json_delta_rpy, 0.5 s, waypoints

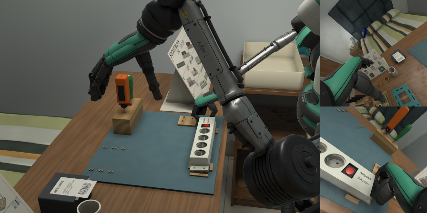R 412 -373 30, 1 0 -100, 100 0 1, 0, tips 18 35 107, 19 53 108, 7 44 67, -10 42 60, -22 40 55. L 496 299 462, 1 -1 -100, -100 0 -1, 96, tips 15 12 123, 21 -106 124, 4 -106 125, -13 -107 122, -28 -104 102. Base. Camera 287 948 775, 20 -87 -45, -98 -20 -3

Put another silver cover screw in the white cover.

{"right": {"position": {"x": 2.0, "y": 0.4, "z": -4.0}, "rotation": {"roll": 0.2, "pitch": 0.8, "yaw": 0.0}, "thumb": {"thumb_x": 0.7, "thumb_y": 2.8, "thumb_z": -1.8}, "index": {"index_x": 0.8, "index_y": -1.4, "index_z": -1.0}, "middle": {"middle_x": -0.1, "middle_y": 0.1, "middle_z": -0.2}, "ring": {"ring_x": 0.5, "ring_y": -0.7, "ring_z": -0.1}, "little": {"little_x": 0.1, "little_y": 0.1, "little_z": -0.5}}, "left": {"position": {"x": -0.1, "y": 0.0, "z": 0.1}, "rotation": {"roll": 0.3, "pitch": 0.3, "yaw": 0.0}}, "base": {"forward": -0.3, "left": 0.1, "turn_left": 0.0}}
